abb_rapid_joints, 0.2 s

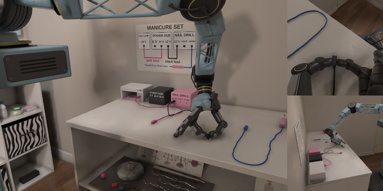R joints 44 85 50 83 99 -88 75, 642 -268 10, -47 -36 -80, -71 69 11, 6, tips 0 -17 157, 30 117 164, 0 13 159, -30 119 161. Torso joints 657. Base. Camera -128 -655 420, 70 66 -27, 68 -73 -4
MoveAbsJ [44.3,85.0,49.8,82.6,99.5,-87.7,75.5], vmax, fine, tool0;
g_MoveTo 6.4;
Set_thumb [0.0,-17.2,156.8];
Set_index [30.3,116.5,163.6];
Set_middle [0.0,12.5,158.6];
Set_ring [-30.3,119.3,161.4];
Set_torso [657.3];
Set_base [0.0,0.0,0.0];

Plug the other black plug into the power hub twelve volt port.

MoveAbsJ [44.3,83.3,50.3,83.8,100.2,-88.5,75.5], vmax, fine, tool0;
g_MoveTo 0.0;
Set_thumb [0.0,-2.3,147.7];
Set_index [30.3,108.5,169.1];
Set_middle [0.0,-11.2,142.8];
Set_ring [-30.3,111.0,167.7];
Set_base [0.1,0.0,0.0];
